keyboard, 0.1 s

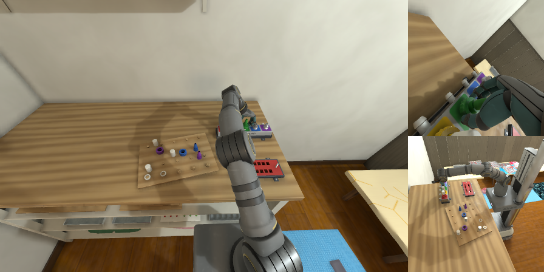R 213 516 583, -1 100 0, 99 1 12, 27, tips 12 18 105, 20 58 105, 5 57 105. Base. Camera 583, 0 72 70, 100 0 0

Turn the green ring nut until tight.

> s1 q1 x13 thumb -1 -8 2 index 1 4 1 middle 0 4 1
